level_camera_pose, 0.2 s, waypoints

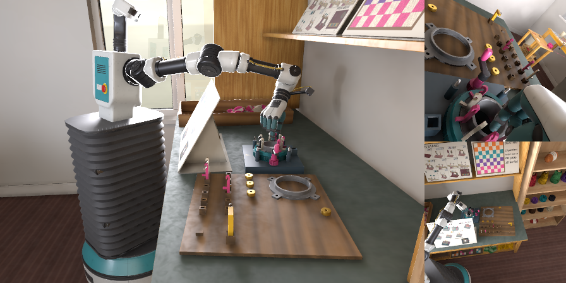R 231 385 1101, -3 100 -7, -59 -8 -81, 9, tips 15 30 124, 16 64 126, 6 43 74, -10 41 65, -22 39 59. Base. Camera 477, -1 34 94, 100 2 0
R558596525497600493441492419009t500500500i500500500m500500500r500500500l500500500 B500500500

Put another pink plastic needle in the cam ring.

R558588527498600493443493418011t500498501i499502500r500499501l500500501
